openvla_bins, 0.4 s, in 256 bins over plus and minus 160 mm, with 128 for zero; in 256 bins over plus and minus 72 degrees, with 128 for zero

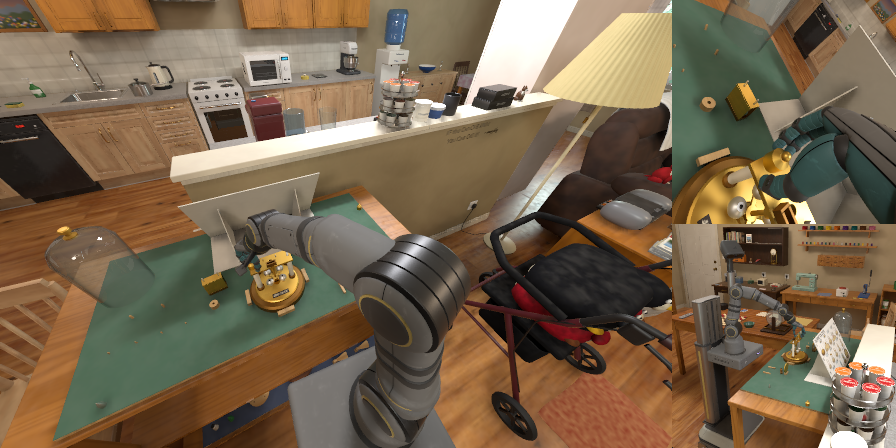R -228 112 612, 1 74 67, -80 -39 45, 28, tips 13 19 104, 20 60 105, 5 59 105. Base. Camera 660, 0 -73 -68

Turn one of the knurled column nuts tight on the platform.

128 128 128 128 88 92 55 128 133 128 128 125 128 128 125 128 128 128 128
